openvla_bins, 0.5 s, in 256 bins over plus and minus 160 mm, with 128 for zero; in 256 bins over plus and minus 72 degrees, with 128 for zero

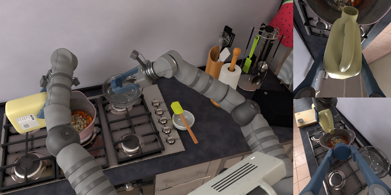R -114 -52 1088, -79 27 55, 13 -81 57, 43. L -440 37 1119, -54 70 48, 32 69 -65, 86. Camera 1122, 0 -68 -73

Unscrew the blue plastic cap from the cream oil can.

128 128 128 128 128 128 77 128 128 128 128 128 128 167
